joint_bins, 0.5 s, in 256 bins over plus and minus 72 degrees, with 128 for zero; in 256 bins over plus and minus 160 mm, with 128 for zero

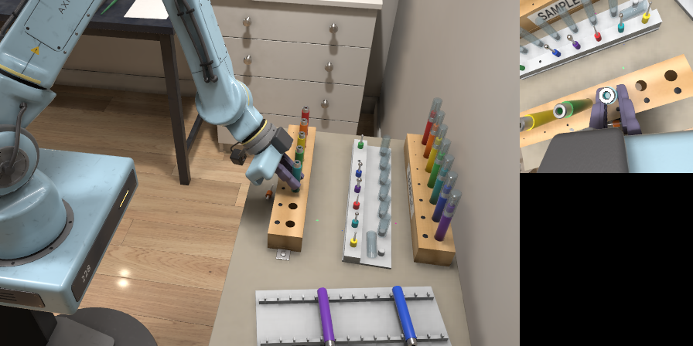R joints -57 42 -31 131 37 -28 25, 513 180 68, 70 -12 -71, -17 -99 -1, 14. Torso joints 506. Camera 546 -500 684, -11 74 -67, 99 15 1

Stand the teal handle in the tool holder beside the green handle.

128 128 128 128 128 128 128 104 128
